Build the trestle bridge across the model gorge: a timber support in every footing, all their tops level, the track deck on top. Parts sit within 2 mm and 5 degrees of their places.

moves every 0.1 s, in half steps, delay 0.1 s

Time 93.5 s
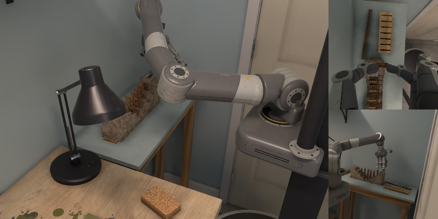C531 R498661604516595528591497458018t500476658i530603673m500518660r470599675e515628496

R445500407e517508441
R447500407e517514445
R447500409
R445500409
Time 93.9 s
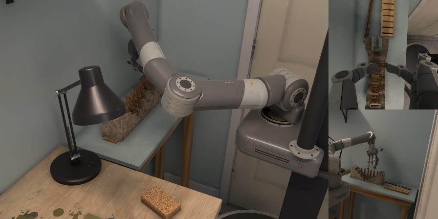C531 R485661583516595528591497458018t500476658i530603673m500518660r470599675e519631483

R447502409
R447500409
R447500409
R447500409
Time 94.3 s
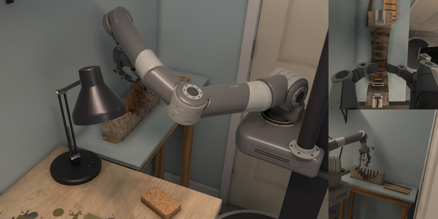C531 R473661562516595528591497458018t500476658i530603673m500518660r470599675e523631474

R452506416
R458516428e511518481
R471530449
R483546473
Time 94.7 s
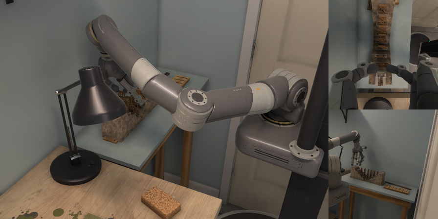C531 R464664546517595528591497458018t500476658i530603673m500518660r470599675e525634470

R493546490
R500532498
R500516500
R500510500
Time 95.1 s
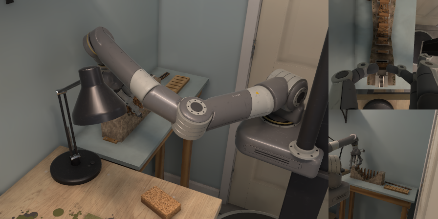C531 R463672545516595527591497458018t500476658i530603673m500518660r470599675e525640469

hold
R500502500
hold
hold
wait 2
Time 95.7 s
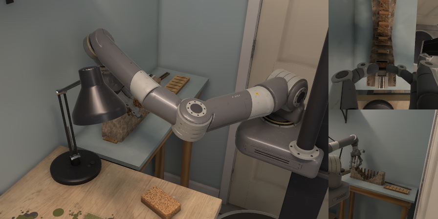C531 R463673545516595527591497458018t500476658i530603673m500518660r470599675e525640469

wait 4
R500500502
R502502504
R502502504
R502500504
R502500504
R500504502
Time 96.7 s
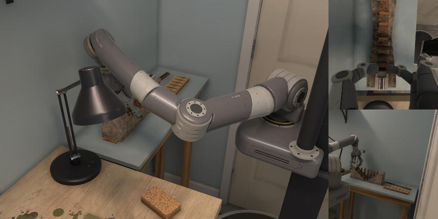C531 R464673546516595527591497458018t500476658i530603673m500518660r470599675e525641469

R500506502
hold
R500502500
R500504500
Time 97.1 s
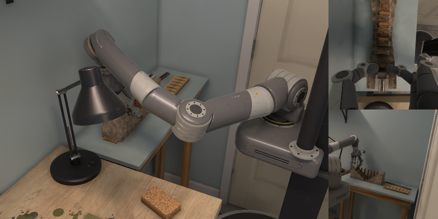C531 R464674546516595527591497458018t500476658i530603673m500518660r470599675e525641469

R500506500
hold
R502504500
R502506502
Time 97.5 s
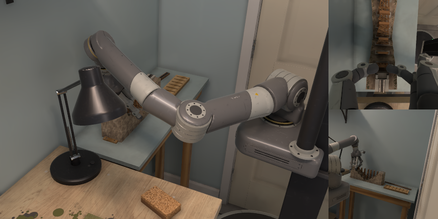C531 R464675546516595527591497458018t500476658i530603673m500518660r470599675e525642469

hold
R500502500
R500500500
hold
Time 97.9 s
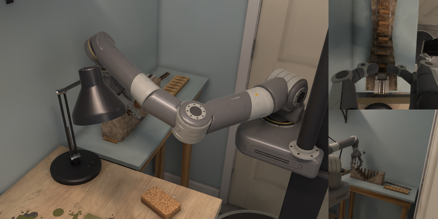C531 R464676546516595527591497458018t500476658i530603673m500518660r470599675e525643469

hold
Rt500503499i500503498m500495497
R500502500t500501500i500501500m500499500
Rt500498500m500502500
